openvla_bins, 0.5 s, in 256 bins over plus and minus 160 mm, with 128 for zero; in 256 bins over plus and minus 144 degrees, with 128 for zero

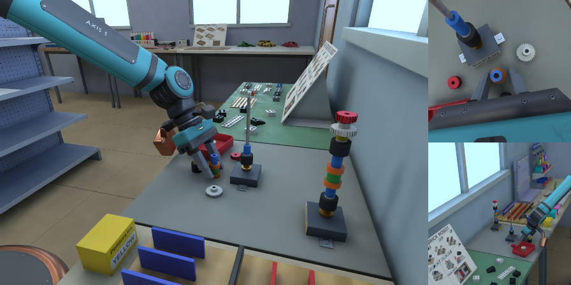R -1 67 638, 45 88 12, -53 37 -77, 41. Camera 351, -2 -90 -43

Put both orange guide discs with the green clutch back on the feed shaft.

128 128 128 128 128 128 52
